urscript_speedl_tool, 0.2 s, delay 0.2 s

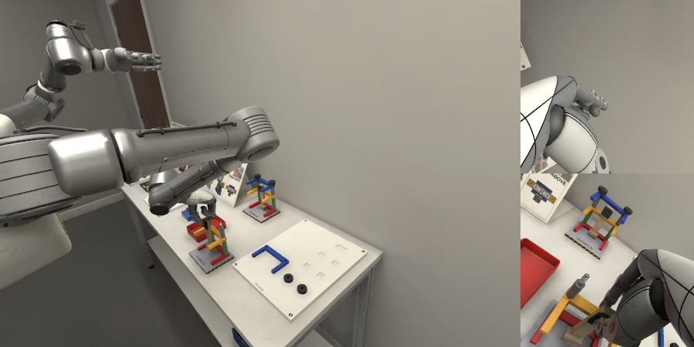R -242 529 784, 0 100 0, 78 0 63, 3, tips 16 37 134, 18 63 136, 7 48 67, -11 46 60. L -355 -10 953, 99 11 11, 12 -12 -99, 104, tips 9 10 133, 25 -112 135, 6 -113 135, -11 -113 131. Base. Camera 684, -4 42 91, 100 9 0

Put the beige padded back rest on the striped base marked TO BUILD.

speedl(in_tool([-0.002, 0.015, -0.001, -0.10, -0.08, 0.15]), a=5) # right
rq_move(255) # right
set_thumb([0.000, 0.000, 0.000]) # right
set_index([0.000, 0.000, 0.000]) # right
set_middle([0.000, 0.000, 0.000]) # right
set_ring([0.000, 0.000, 0.000]) # right
speedl(in_tool([0.000, 0.000, 0.000, 0.00, 0.00, 0.00]), a=5) # left
rq_move(0) # left
set_thumb([0.000, 0.000, 0.000]) # left
set_index([0.000, 0.000, 0.000]) # left
set_middle([0.000, 0.000, 0.000]) # left
set_ring([0.000, 0.000, 0.000]) # left
set_base([0.000, 0.000, 0.00])
